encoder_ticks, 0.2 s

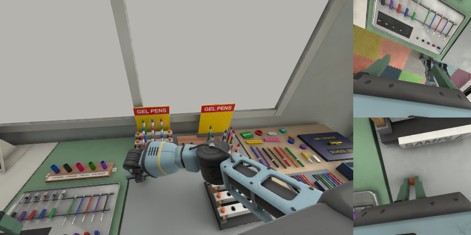R joints 79 -4 -100 54 -117 66 -107, 522 40 1, 22 -2 -98, -9 -100 0, 15. L joints 108 83 -98 129 -91 88 -135, 327 382 237, 1 0 -100, 0 -100 0, 110. Torso joints 501. Base. Head -16 36. Camera 120 -24 648, 78 -22 -59, -27 -96 0
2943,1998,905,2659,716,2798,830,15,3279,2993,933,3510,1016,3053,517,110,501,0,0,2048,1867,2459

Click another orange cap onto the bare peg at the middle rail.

2955,2016,907,2696,718,2811,843,0,3279,2992,933,3511,1016,3053,518,110,501,0,0,2048,1866,2460
